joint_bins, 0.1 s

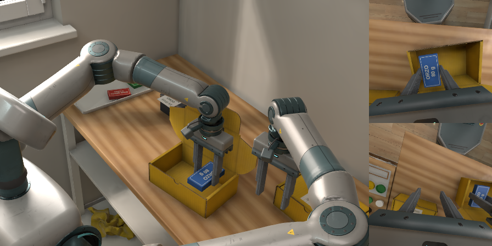R joints 115 47 -103 103 -73 92 -127, 588 -279 161, 1 0 -100, -1 100 0, 64. L joints 104 8 -99 87 -75 84 -102, 598 -54 82, -1 0 -100, -2 100 0, 55. Torso joints 537. Base. Camera -234 -704 1034, 60 54 -59, 68 -73 3

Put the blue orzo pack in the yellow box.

128 128 128 128 128 128 128 128 125 128 126 130 124 125 129 103 128 128 128 128
